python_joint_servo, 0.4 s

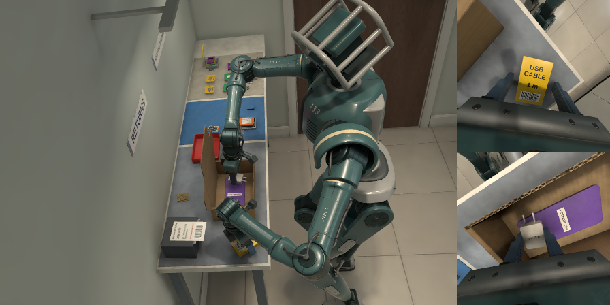R joints 87 14 -105 97 -97 75 -82, 410 -3 36, 3 -1 -100, 23 97 0, 39. L joints 45 61 -58 111 -102 91 -103, 372 277 19, -14 -10 -98, -55 84 0, 79. Torso joints 393. Base. Camera 228 1121 1285, 12 -70 -70, -99 -4 -13
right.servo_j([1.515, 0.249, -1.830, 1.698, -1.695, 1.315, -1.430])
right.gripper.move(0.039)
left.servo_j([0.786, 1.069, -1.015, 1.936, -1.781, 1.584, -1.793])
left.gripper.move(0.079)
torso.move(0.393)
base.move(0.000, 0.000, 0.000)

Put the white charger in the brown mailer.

right.servo_j([1.499, 0.248, -1.835, 1.695, -1.711, 1.308, -1.427])
right.gripper.move(0.029)
left.servo_j([0.785, 1.070, -1.015, 1.935, -1.783, 1.581, -1.795])
torso.move(0.394)
